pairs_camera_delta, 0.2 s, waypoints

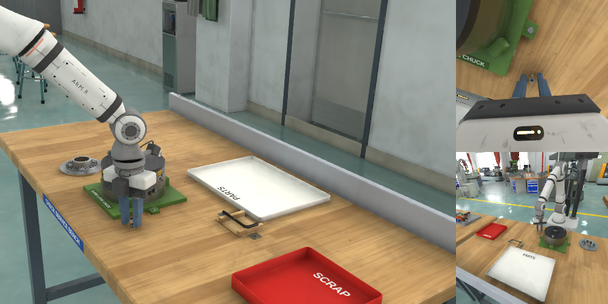R -219 154 1172, -3 94 35, 91 17 -38, 22. Camera 580, 4 -94 -35

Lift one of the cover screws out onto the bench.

position x=+0 y=-3 z=-1 rotation rx=+0.0 ry=+0.0 rz=-0.1 grip=+1
